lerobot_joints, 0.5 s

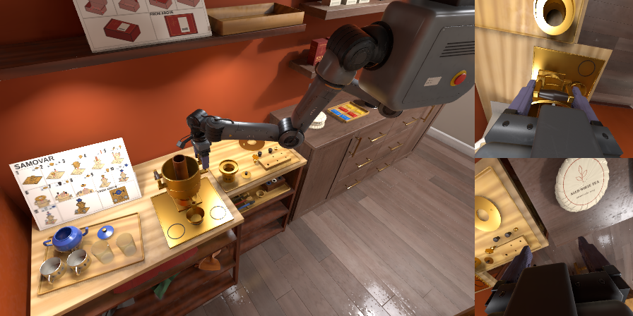R joints 18 -6 -36 87 20 -106 17, 464 1 1054, 0 0 -100, 0 -100 0, 94. L joints 8 12 73 84 -29 -100 -121, 230 675 1000, -1 0 -100, -97 -23 1, 71. Torso joints 663. Base. Camera -566 763 1732, 71 -22 -67, -28 -96 3
{"right_j1.pos": 18.1, "right_j2.pos": -6.4, "right_j3.pos": -36.0, "right_j4.pos": 87.1, "right_j5.pos": 19.9, "right_j6.pos": -106.4, "right_j7.pos": 16.9, "right_grip.pos": 100, "left_j1.pos": 8.2, "left_j2.pos": 12.3, "left_j3.pos": 73.0, "left_j4.pos": 84.2, "left_j5.pos": -29.1, "left_j6.pos": -99.6, "left_j7.pos": -121.3, "left_grip.pos": 76, "t1.pos": 662.8, "forward.pos": 0.0, "left.pos": 0.0, "turn_left.pos": 0.0}

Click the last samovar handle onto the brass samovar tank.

{"right_j1.pos": 18.1, "right_j2.pos": -6.5, "right_j3.pos": -36.0, "right_j4.pos": 87.1, "right_j5.pos": 19.9, "right_j6.pos": -106.4, "right_j7.pos": 17.0, "right_grip.pos": 100, "left_j1.pos": 7.5, "left_j2.pos": 12.5, "left_j3.pos": 72.4, "left_j4.pos": 82.8, "left_j5.pos": -29.0, "left_j6.pos": -98.0, "left_j7.pos": -120.7, "left_grip.pos": 64, "t1.pos": 662.7, "forward.pos": 0.0, "left.pos": 0.0, "turn_left.pos": 0.0}
